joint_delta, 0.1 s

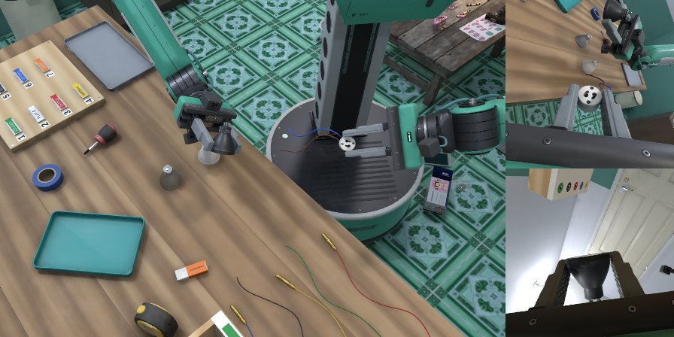R joints 53 99 -90 127 -88 -43 -48, 504 -430 194, 94 32 16, -20 85 -49, 49. L joints 75 16 -80 91 -57 43 -7, 523 -192 190, -25 -89 -39, -75 -7 65, 27. Torso joints 559. Camera 1071 -414 887, -59 4 -81, 9 100 -2

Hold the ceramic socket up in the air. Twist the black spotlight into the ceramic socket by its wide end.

R509430520489498482411490 L491512530482564556512490
